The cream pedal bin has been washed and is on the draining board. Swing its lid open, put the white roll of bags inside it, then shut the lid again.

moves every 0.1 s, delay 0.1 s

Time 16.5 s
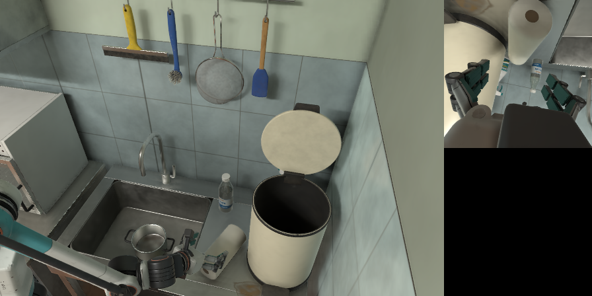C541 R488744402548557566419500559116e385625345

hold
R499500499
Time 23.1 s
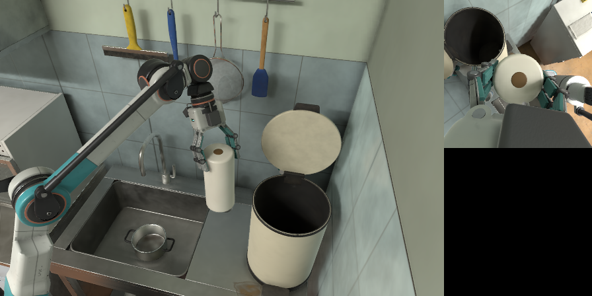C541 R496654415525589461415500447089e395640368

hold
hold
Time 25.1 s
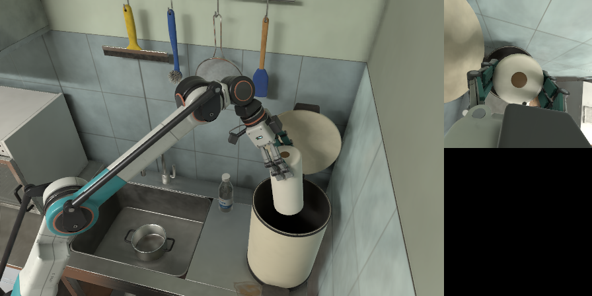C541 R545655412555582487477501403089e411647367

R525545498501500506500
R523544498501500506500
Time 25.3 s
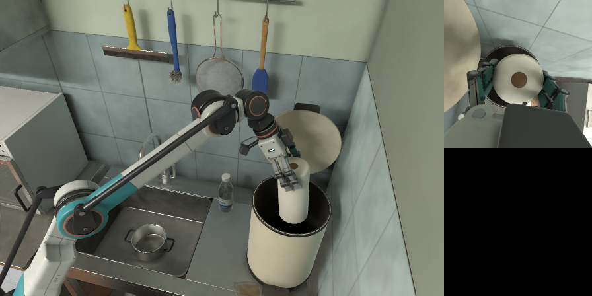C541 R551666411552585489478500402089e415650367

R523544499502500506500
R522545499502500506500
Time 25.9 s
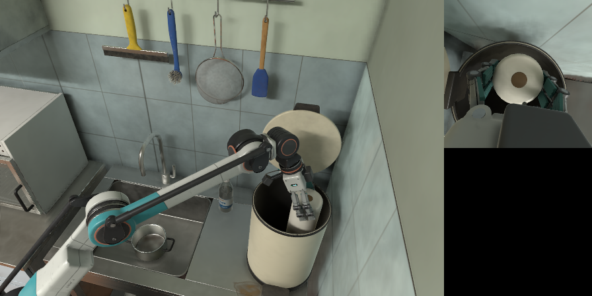C541 R566700411541591491478501402089e429661369

R499549500
R498549500
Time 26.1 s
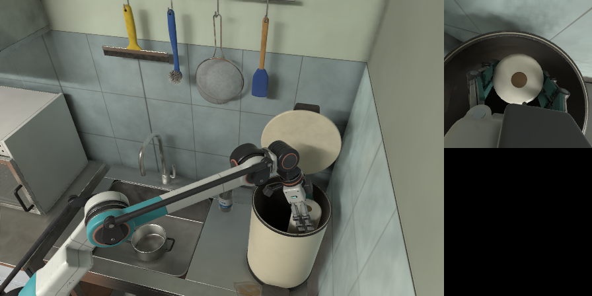C541 R567712411540591492478501402089e429661368

R498545500
R498537500
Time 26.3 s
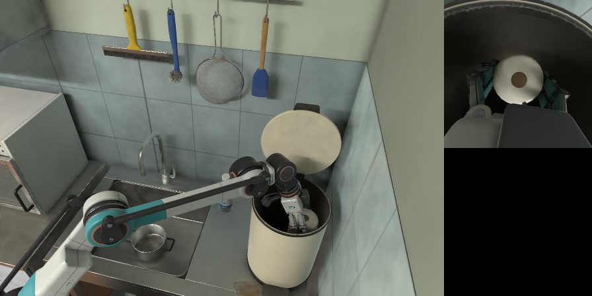C541 R566724411540591492478501402089e428660368

R497526501
R497516501
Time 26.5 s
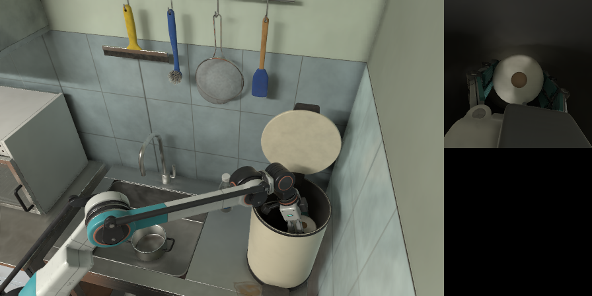C541 R566732411540591492478501402089e429661368

R498507500
hold
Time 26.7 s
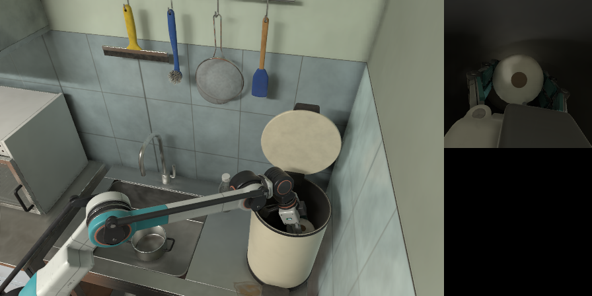C541 R566735411540591491478501402089e430662369

R500501499500500501512
hold
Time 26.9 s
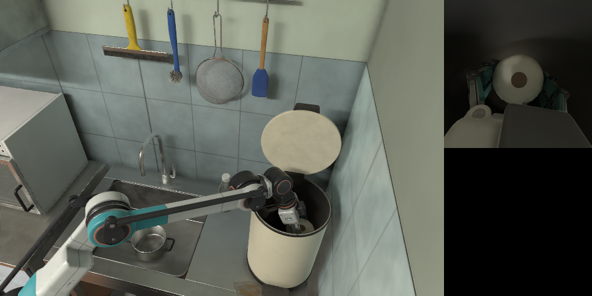C541 R566735411540591491478501402089e430662369

hold
hold
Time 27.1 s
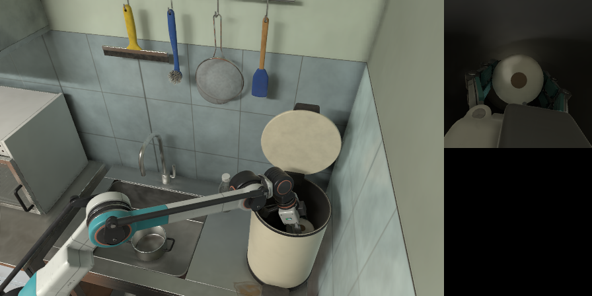C541 R566736411540591491478500402099e430662369

R498498500
hold
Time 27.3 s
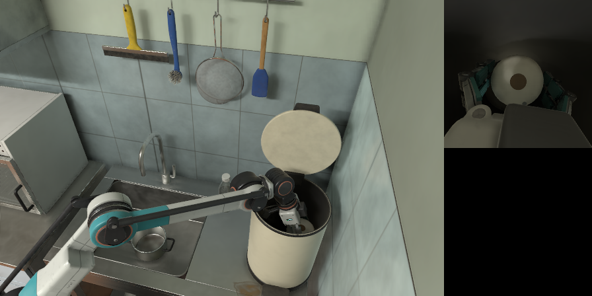C541 R566736411539592491478500402101e430662369

hold
hold
hold
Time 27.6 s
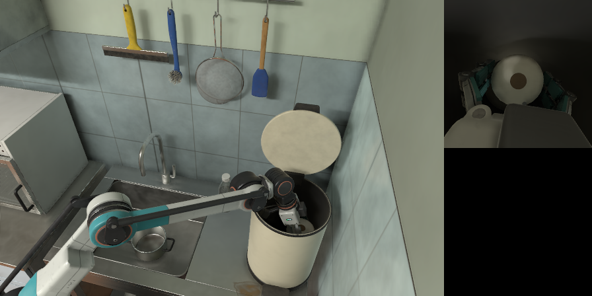C541 R566736411539592491478500402101e430662369

hold
R499497501
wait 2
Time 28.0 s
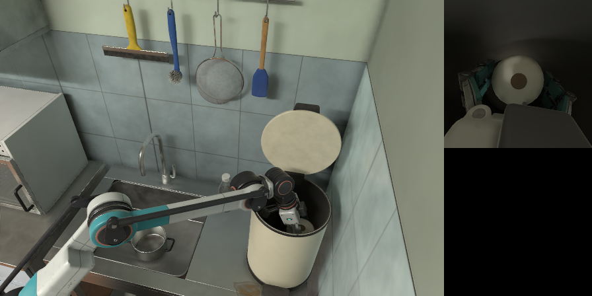C541 R566736411539592491478500402101e430662369

hold
R498488500
R498476500
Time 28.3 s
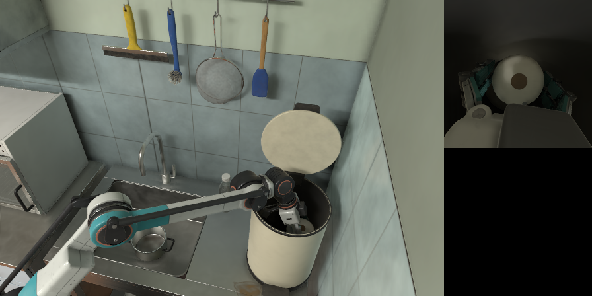C541 R566736411539592491478500402101e430662369

R498463500
R499454500
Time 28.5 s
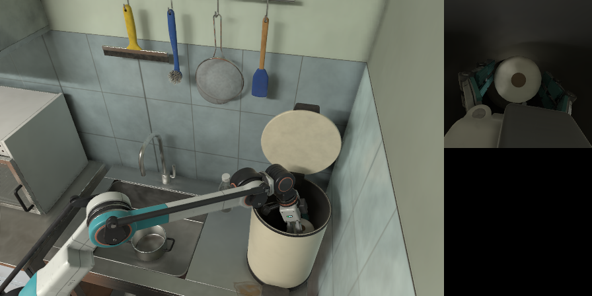C541 R566731411539592491478500402101e430662369

R499449499
R498448499500500499460
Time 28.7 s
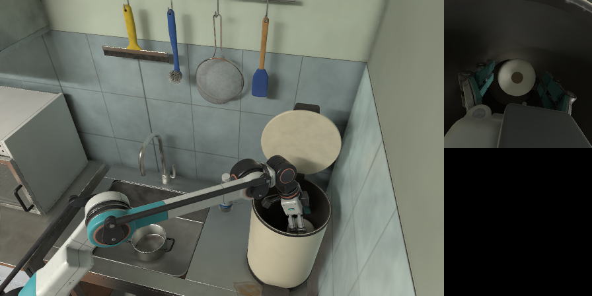C541 R566721411539592491478500402101e429661369

R498447501501501498460
R497447504502501496460
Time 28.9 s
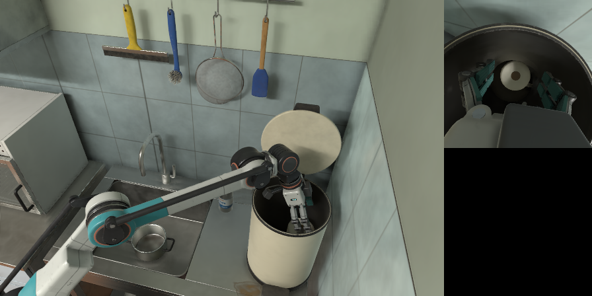C541 R566710411539592491478500402100e430662369

R495448507505502493462
R492449509508503490500
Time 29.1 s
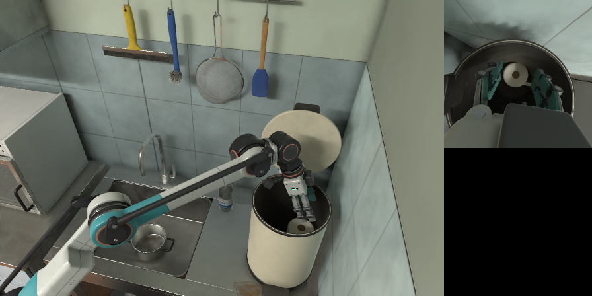C541 R566698412541591492477502403060e430662369

R490452511510504487500
R490454514511505486500
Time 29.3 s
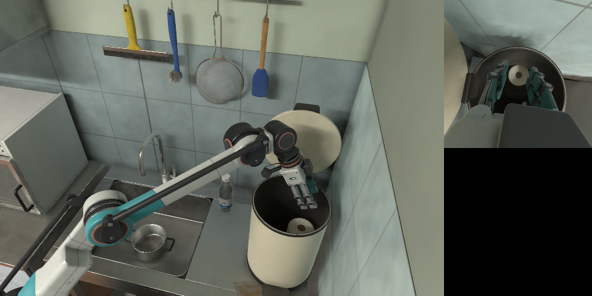C541 R565687414547588497475510404048e427659368

R490455515511505486500
R490456515511504485500
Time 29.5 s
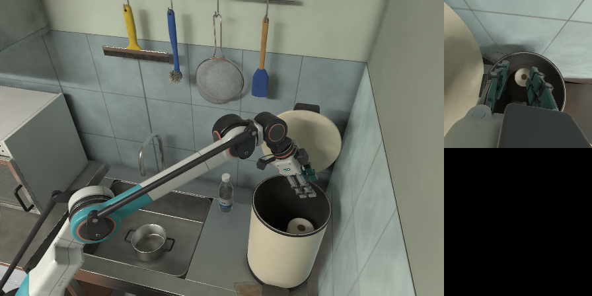C541 R563677417556583502473520406048e421654367

R490456514511504485500
R489455514511505486500
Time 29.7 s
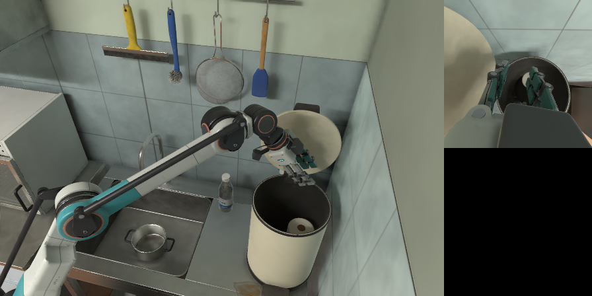C541 R561668420564576506472531409048e415649365

R490455516511505486500
R491455518511504486500
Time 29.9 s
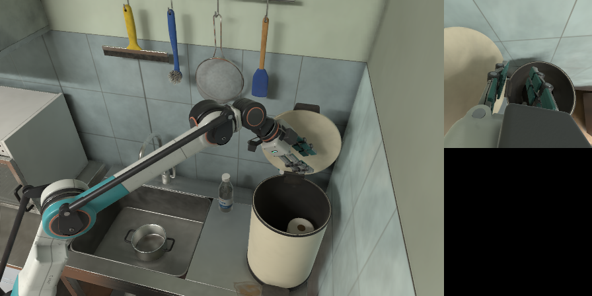C541 R559658423572569510473541413048e409645364

R492456521511504486500
R492456523511504485500
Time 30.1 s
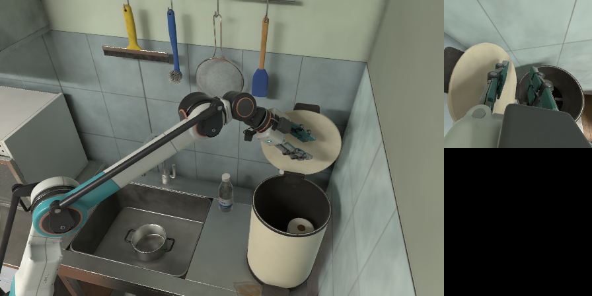C541 R557649427579560512474550418048e405643364

R493457524511504486500
R494460524510504487500
